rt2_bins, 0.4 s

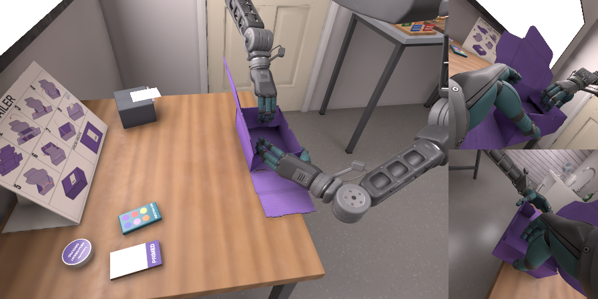R 373 81 787, 2 9 -100, 20 98 9, 53, tips 15 13 124, 21 80 125, 4 81 126, -12 81 121. L 405 245 797, -18 -96 -20, -92 24 -30, 96, tips 16 18 120, 21 -111 121, 6 -112 122, -4 -111 119. Base. Camera 742 674 1275, -26 -67 -69, -94 34 2

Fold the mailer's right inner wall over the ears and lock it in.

0 128 128 128 128 128 128 118 128 128 128 128 128 128 128 127 128 128 128 128 131 125 128 128 128 128 0 128 128 128 128 128 128 128 128 128 128 128 128 128 128 128
